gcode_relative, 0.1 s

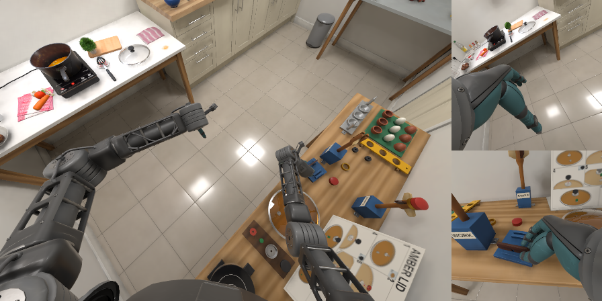R 538 -394 42, 42 -46 -78, -74 -67 0, 13, tips 15 33 124, 24 61 125, 6 61 126, -10 41 66. L 552 207 257, 3 -13 -99, -52 -85 10, 96, tips 15 12 123, 21 -106 124, 4 -106 125, -13 -107 122. Base. Camera 218 10 853, 39 6 -92, 16 -99 0

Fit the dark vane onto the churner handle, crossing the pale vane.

T1 G91 G1 X0.0 Y0.0 Z0.0 A0.0 B0.0 C0.0 S5.4
T1 M100 (thumb) 0.0 2.2 -0.3
T1 M100 (index) 0.1 -2.9 -0.6
T1 M100 (middle) 0.0 -3.7 -0.3
